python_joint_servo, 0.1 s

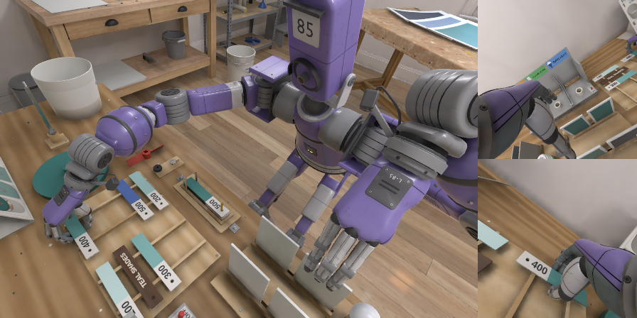R joints 122 32 -75 56 -116 63 -155, 759 -238 21, 2 0 -100, 100 -1 2, 32, tips 15 23 125, 24 70 125, 6 70 126, -10 40 66. L joints 156 55 -67 100 88 -106 44, 499 249 299, 0 0 -100, -100 0 0, 96, tips 15 12 123, 21 -106 124, 4 -106 125, -13 -107 122. Torso joints 249. Base. Camera 741 256 632, -54 -46 -71, -69 72 7
right.servo_j([2.137, 0.562, -1.303, 0.978, -2.029, 1.108, -2.698])
right.gripper.move(0.032)
right.move_thumb(0.015, 0.023, 0.125)
right.move_index(0.024, 0.070, 0.125)
right.move_middle(0.006, 0.070, 0.126)
right.move_ring(-0.010, 0.040, 0.066)
left.servo_j([2.718, 0.964, -1.174, 1.748, 1.536, -1.858, 0.764])
left.gripper.move(0.096)
left.move_thumb(0.015, 0.012, 0.123)
left.move_index(0.021, -0.106, 0.124)
left.move_middle(0.004, -0.106, 0.125)
left.move_ring(-0.013, -0.107, 0.122)
torso.move(0.249)
base.move(0.000, 0.000, 0.000)

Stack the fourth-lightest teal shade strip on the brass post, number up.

right.gripper.move(0.025)
right.move_thumb(0.015, 0.028, 0.125)
right.move_index(0.024, 0.066, 0.125)
right.move_middle(0.006, 0.065, 0.126)
right.move_ring(-0.010, 0.040, 0.065)
